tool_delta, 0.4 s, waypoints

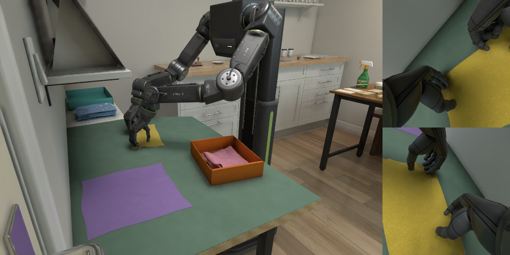R -260 419 1036, 11 99 13, -64 17 -75, 18, tips 13 18 105, 13 61 106, 5 36 63, -9 34 56, -18 32 50. L -207 418 906, 19 98 6, 92 -20 33, 32, tips 12 -18 104, 18 -62 105, 3 -62 105, -10 -61 103, -23 -63 92. Base. Camera 435, 0 37 93, 100 1 0

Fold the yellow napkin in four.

R496507502501500500504t500500500i499507501m500500500r500499500l500500500 L500488502499501500505t500500500i500494501m500495501r500500500l500500500 B500500500
